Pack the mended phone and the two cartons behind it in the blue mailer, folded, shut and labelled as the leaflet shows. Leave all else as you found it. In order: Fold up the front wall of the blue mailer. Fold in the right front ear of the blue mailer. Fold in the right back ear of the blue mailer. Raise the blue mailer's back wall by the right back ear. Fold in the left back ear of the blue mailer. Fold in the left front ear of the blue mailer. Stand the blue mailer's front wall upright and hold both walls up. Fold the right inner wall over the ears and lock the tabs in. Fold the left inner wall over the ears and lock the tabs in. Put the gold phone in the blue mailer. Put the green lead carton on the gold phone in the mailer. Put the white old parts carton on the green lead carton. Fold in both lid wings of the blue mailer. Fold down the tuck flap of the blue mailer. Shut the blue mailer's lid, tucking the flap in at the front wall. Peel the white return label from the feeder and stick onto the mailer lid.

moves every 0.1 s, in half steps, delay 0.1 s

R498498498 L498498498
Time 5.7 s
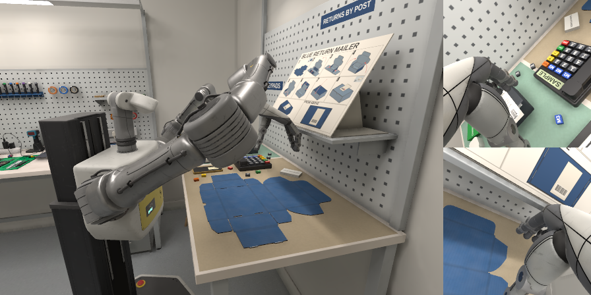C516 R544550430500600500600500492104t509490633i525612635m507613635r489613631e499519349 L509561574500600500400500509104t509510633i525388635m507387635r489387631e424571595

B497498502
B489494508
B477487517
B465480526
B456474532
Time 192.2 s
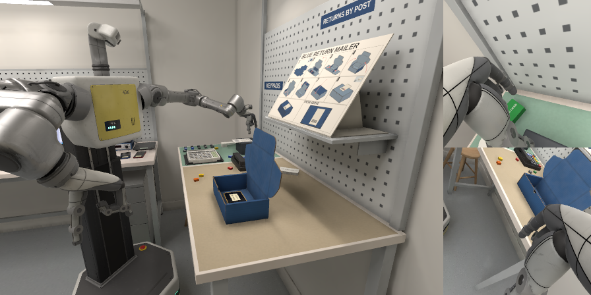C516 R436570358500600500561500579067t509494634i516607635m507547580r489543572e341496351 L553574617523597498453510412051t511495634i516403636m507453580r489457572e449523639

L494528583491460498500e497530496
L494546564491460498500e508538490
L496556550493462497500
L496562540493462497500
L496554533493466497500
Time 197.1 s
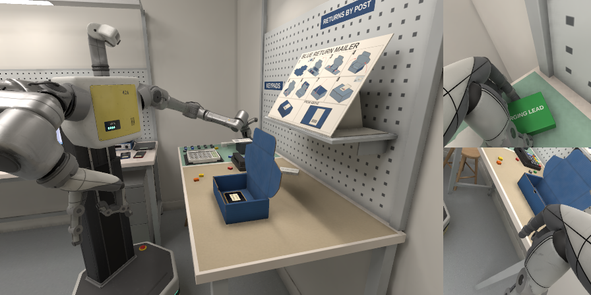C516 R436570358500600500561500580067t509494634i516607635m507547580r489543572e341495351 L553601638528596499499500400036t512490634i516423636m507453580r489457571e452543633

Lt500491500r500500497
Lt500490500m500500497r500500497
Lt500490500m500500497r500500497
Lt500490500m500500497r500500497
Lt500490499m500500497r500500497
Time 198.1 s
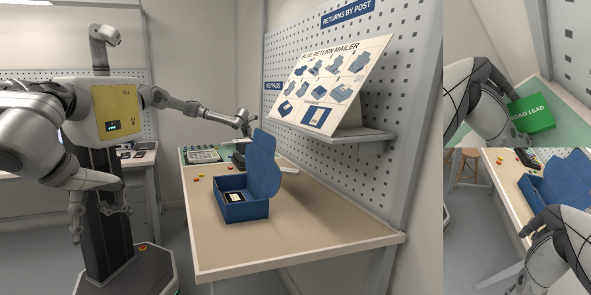C516 R436570358500600500561500579067t509494634i516607635m507547580r489543572e341495351 L553593638528596499498500400036t512490634i516424635m507453569r489455561e451538634

L486404460508514498500t500490499m500499499r500498499e495444517
L485416434510520498500t500491500e496452513
L488448407509524502500t500491500e512474500
L492478389505526507500t500490500e526490489
L495496383504526507500t500490499
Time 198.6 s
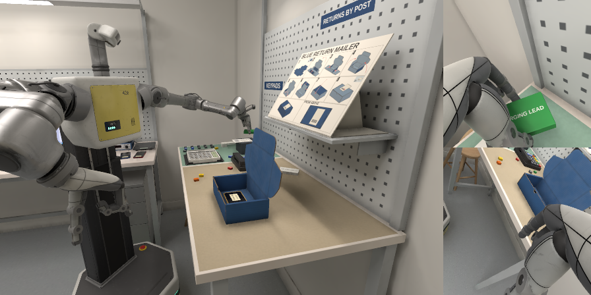C516 R436570358500600500561500579067t509494634i516607635m507547580r489543572e341496351 L550577619528596501481507402036t512490634i516424635m507452568r489453560e452529636

L495500381504524507500t500490499
L495502381504524507500t500491499
L495500381504524507500t500491500
L494500379504526507500t500491500e555526457
L494500379503526505500t500490500e554528453
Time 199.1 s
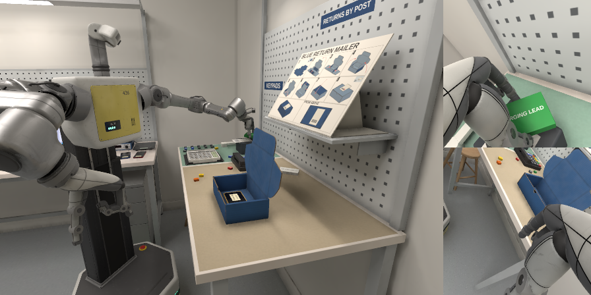C516 R436570358500600500561500580067t509494634i516607635m507547580r489543572e341496351 L549577589522598501460510409036t512490634i516424635m507452568r489453560e464534628

L490500380503524505500t500490500e553532449
L485500383503524505500t500490499e551530447
L477500382501524506500t500491499e553504451
L471498385501524506500t500491499e555478457
L464498389501524506500t500491500e555464459
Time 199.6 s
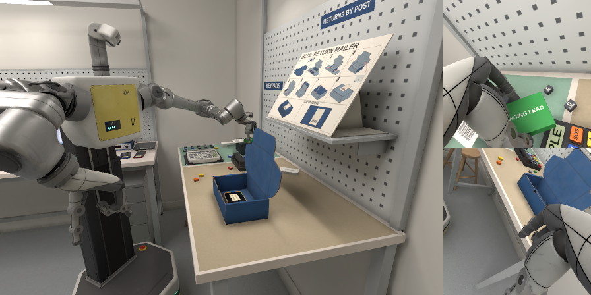C516 R436570358500600500561500580067t509494634i516607635m507547580r489543572e341495351 L544578558517598500441511420036t512490634i516424635m507452568r489453560e477537615

L458498390501524504500t500490500e554464455
L452498393499524504500t499490500e553464449
L449498396499522504500t499490500e551468447
L443498397499522504500t499491499e551468439
L439498398499522504500t499490499e550470435
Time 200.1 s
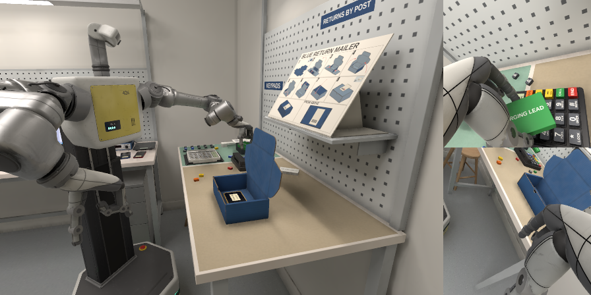C516 R436570358500600500561500579067t509494634i516607635m507547580r489543572e341495351 L532577530515599498426510434036t512490634i516424635m507452568r489453560e491529602

L437498400499522504500t499490499e549470429
L437498400499522504500t499491500e547476419
L437496400499522504500t499491500e546470411
L437498400499522504500t499490500e544462402
L439498400499522504500t499490499e539462398
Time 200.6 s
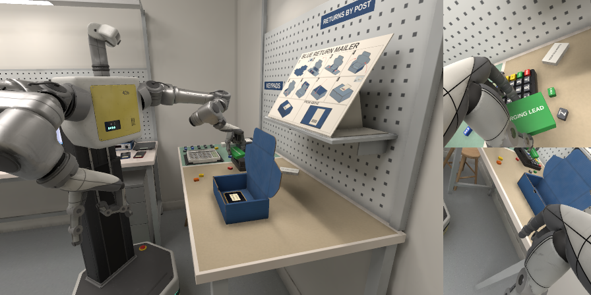C516 R436570358500600500561500580067t509494634i516607635m507547580r489543572e341495351 L515577501512599496413508452036t512490634i516424635m507452568r489453560e503521580

L439498400499522504500t499490499e532466394
L447496396496520503500t499491499e525466389
L457496394495518503500t499491500e517468391
L472498391492516502500t499490500e509488400
L486500389490514502500t499490500e503504410
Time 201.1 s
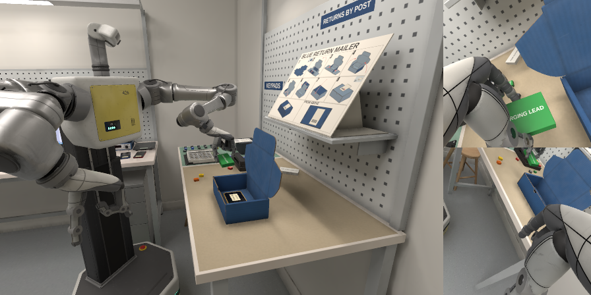C516 R436570358500600500561500580067t509494634i516607635m507547580r489543572e341495351 L504577476509599492406506465036t512490634i516424635m507452568r489453560e509514551

L503500389486510501500t499490499e498510419
L517502389484508501500t499490499
L527500391484506501500t499491499
L530498394484504499500t499491500
L528500405484504499500t499490500e489510443
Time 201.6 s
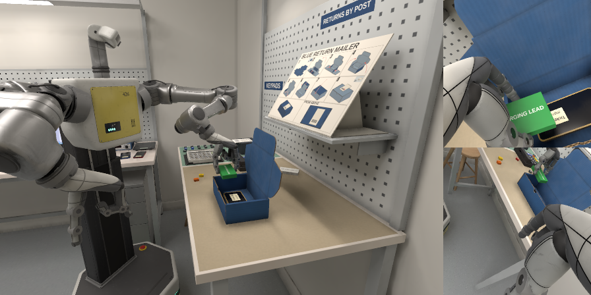C516 R436570358500600500561500579067t509494634i516607635m507547580r489543572e341496351 L508578446507598480404501471036t512490634i516424635m507452568r489453560e507517532

L523500420484502499500t499490500
L515498454t499490499
Lt499490499
Lt499491499
L501498504t499491500
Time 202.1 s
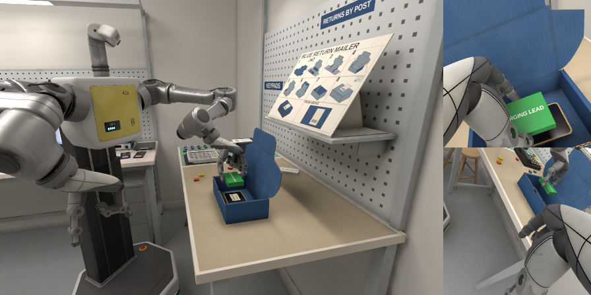C516 R436570358500600500561500580067t509494634i516607635m507547580r489543572e341495351 L511578435507596474404500472036t512490634i516424635m507452568r489453560e506518526

L503502504t499490500
L515520503498502500500t499490500
L525542505t499490499
L522560506t499490499
L507564505t499491499e493536495
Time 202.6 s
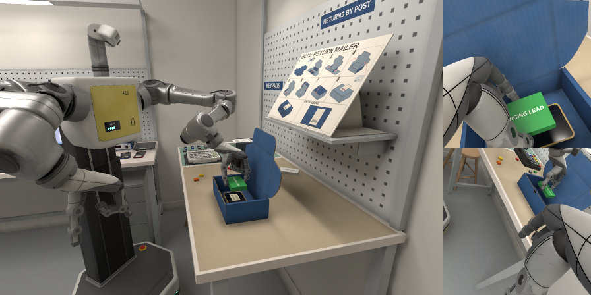C516 R436570358500600500561500579067t509494634i516607635m507547580r489543572e341495351 L515586435507596473404499473036t512490634i516424635m507452568r489453560e506523527

L499560504t498491499e492532491
L498548502t498490500
L496538503t498490500
L500524502t498490500
L499512504t498490499
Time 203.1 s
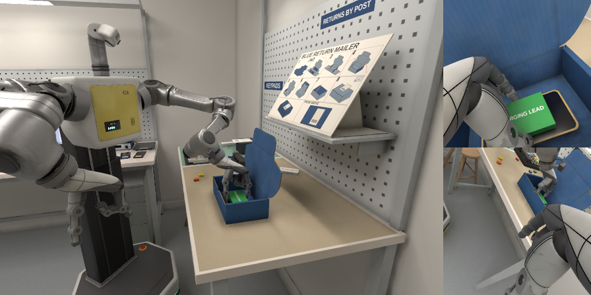C516 R436570358500600500561500579067t509494634i516607635m507547580r489543572e341495351 L515598435507596473404499473036t512490634i516424635m507452568r489453560e504530526

Lt498491499
Lt498491499
Lt498490500
L500498502t499490500
Lt499490500
Lt498491499
Lt498491499
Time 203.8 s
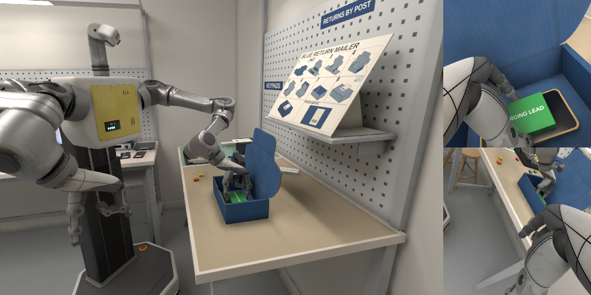C516 R436570358500600500561500579067t509494634i516607635m507547580r489543572e341495351 L515598435507596473404499473036t512490634i516424635m507452568r489453560e504530526

Lt499492499i501507499
Lt499497500i500503500
Lt500500501i500499500
hold
Lt500501500i500499500
Li500499500
Lt500502500i500498500
Lt499504500i500493500m500501502r500501502
Lt499507500i500487500m500501506r500502506
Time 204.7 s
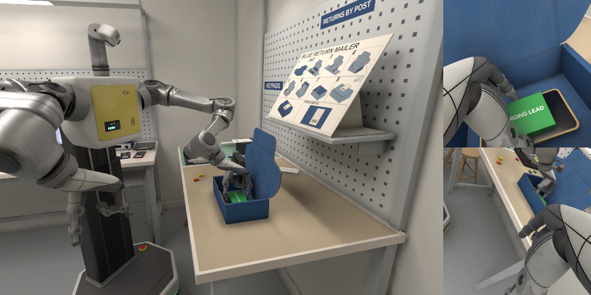C516 R436570358500600500561500579067t509494634i516607635m507547580r489543572e341495351 L515598435507596473404499473043t511494634i516419636m507452569r489453561e504530526

Lt499508500i500483500m500502508r500503507
Lt499509500i500485500m500500507r500502507
Lt499509499i500487499m500500505r500501505
Lt499507499i500489500m500499504
Li500490499
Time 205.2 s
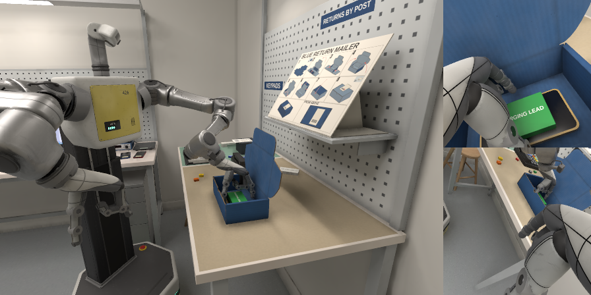C516 R436570358500600500561500579067t509494634i516607635m507547580r489543572e341495351 L515598435507596473404499473068t509508633i516395636m507453579r489457570e504530526

Li500493499r500500501
Li500494498
Li500494498
Li501494498
hold
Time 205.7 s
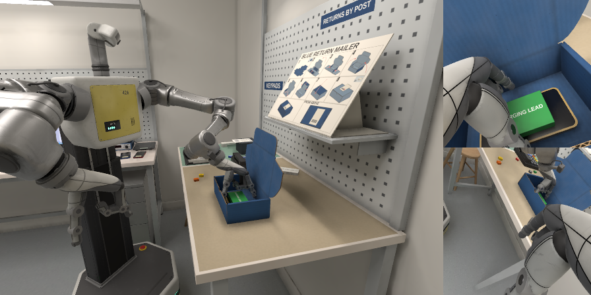C516 R436570358500600500561500579067t509494634i516607635m507547580r489543572e341495351 L515598435507596473404499473072t509509633i516389635m507453580r489457571e504530526

Lt500502499
Li500495498
Li500495498
Lt500503499
Lt500504499
Li500494498
Li500495498
Lt500505498i500496498
Li500497499
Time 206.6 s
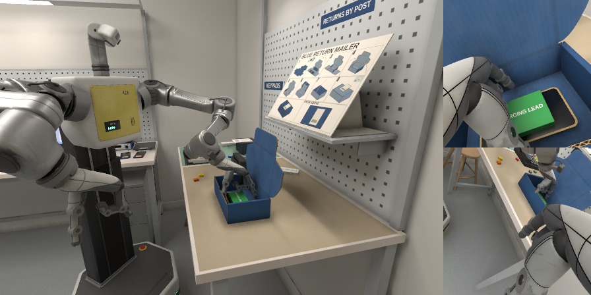C516 R436570358500600500561500579067t509494634i516607635m507547580r489543572e341495351 L515598435507596473404499473071t509508633i517389634m507453580r489457571e504530526

Li500499500
Li500501501
Lt500503499i500502501
Lt500501500i500503501
Lt500499500
Lt501497501i500498500
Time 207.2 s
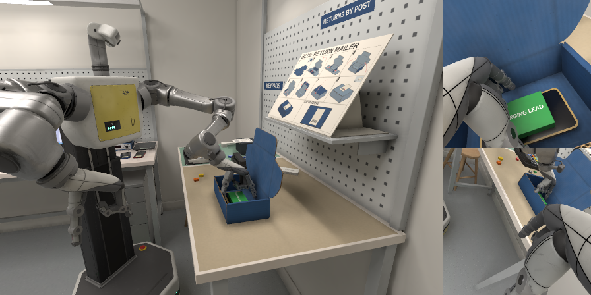C516 R436570358500600500561500580067t509494634i516607635m507547580r489543572e341495351 L515598435507596473404499473071t509510632i517392635m507453580r489457571e504530526

Lt500498501i499496499
Lt500501501i500496499
Lt500502500
Li500497499
Li500497499
Lt500502500i500496499
hold
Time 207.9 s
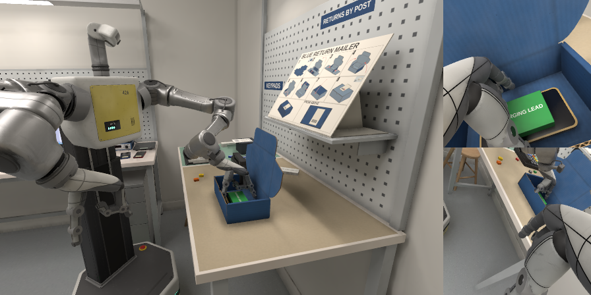C516 R436570358500600500561500579067t509494634i516607635m507547580r489543572e341495351 L515598435507596473404499473072t509509633i516390635m507453580r489457571e504530526

Li500496498
Li500495498
Lt500503499
hold
Li500495498
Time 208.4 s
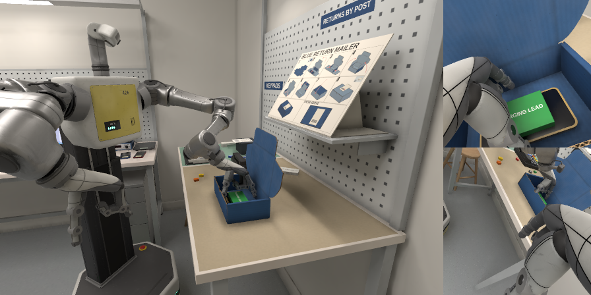C516 R436570358500600500561500579067t509494634i516607635m507547580r489543572e341495351 L515598435507596473404499473072t509509633i517390634m507453580r489457571e504530526

hold
Lt500504499i500494498
Li500495498
Li500497499
Li500499500
L497476505t500505498i500501501
L496450509i500502501
L489424518500500500500i500503501e511458512
L484414532502498500500i500501500e512450520
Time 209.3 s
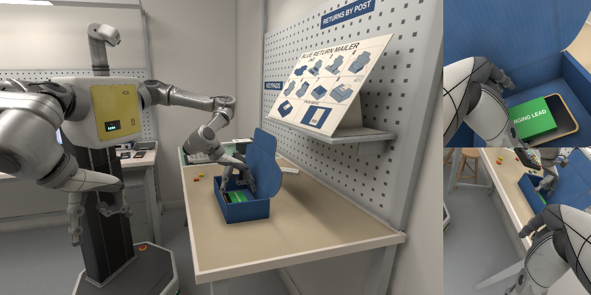C516 R436570358500600500561500580067t509494634i516607635m507547580r489543572e341495351 L514587437507596473404500473073t509511632i517392635m507453580r489457571e505525528

L468428555502496500500t500502499i500497500e513458534
L452456579502494500500t500501500i500496499e512476549
L444480597502492502500t500498501i500497499
L441488601502492502500
L447492602t500498501i500499500
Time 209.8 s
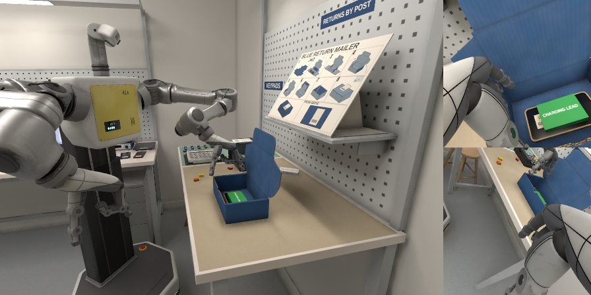C516 R436570358500600500561500579067t509494634i516607635m507547580r489543572e341495351 L503578456509596474405500468075t509512632i517389634m507453580r489457571e508520541

L457494604e502496573
L494500603500510500500e499484606
L535510597496522501500e488478645
L572518586493532504500e473472662
L590520574491536504500
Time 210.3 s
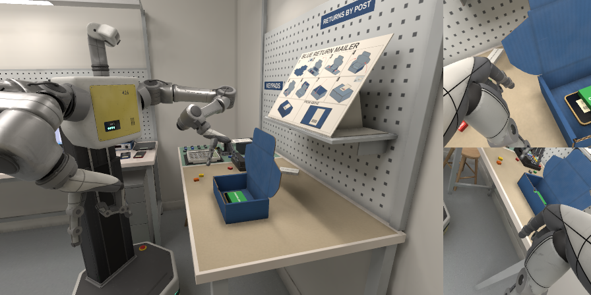C516 R436570358500600500561500579067t509494634i516607635m507547580r489543572e341495351 L506580479505595471402499480075t509511633i516388634m507453580r489457571e506516572

L596520565490538502500
L600518560488538500500
L603520555488536500500e457472590
L606522550490532500500
L608526542490530500500
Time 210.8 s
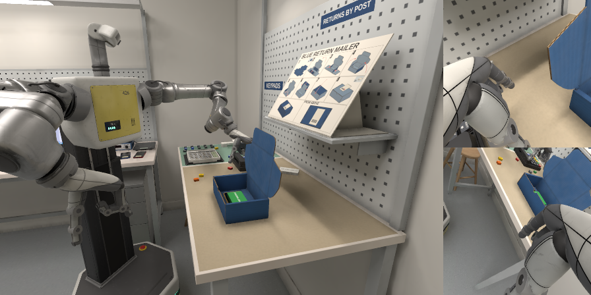C516 R436570358500600500561500579067t509494634i516607635m507547580r489543572e341495351 L531585493493593464401497513074t509511633i517388634m507453580r489457571e495509598

L609530534490526502500
L611532523492522502500
L611532517494518499500
Re504500499 L600528511494516499500e530496447
L585524510496514499500e531484439
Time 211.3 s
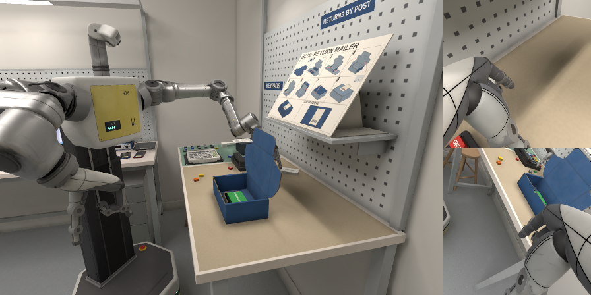C516 R436570358500600500561500579067t509494634i516607635m507547580r489543572e341495351 L560594499482590460406496534074t509511633i516388634m507453580r489457571e498509594

L556512505498508498500
L525502503
hold
hold
L498500500500500498500
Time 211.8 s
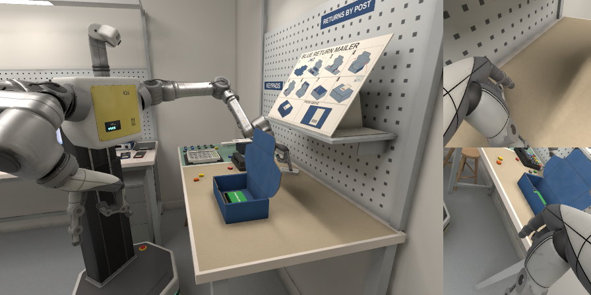C516 R436570358500600500561500579067t509494634i516607635m507547580r489543572e341495351 L565595500482590460407497536074t509511633i516388634m507453580r489457571e500506588

L498500500
L509502504
L538502515
L562504524
L575506528500500500500
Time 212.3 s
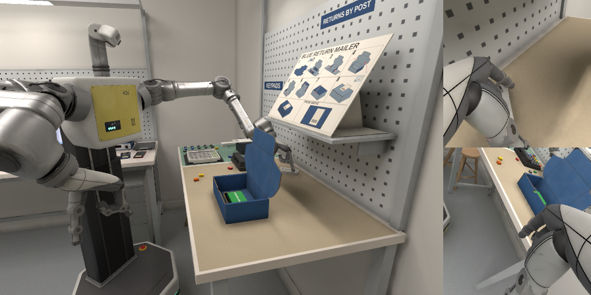C516 R436570358500600500561500579067t509494634i516607635m507547580r489543572e341495351 L572597502482590460407497536074t509511633i516388634m507453580r489457571e503503582

L568510525e529466390
L542516516
L510530510
L499520506
hold
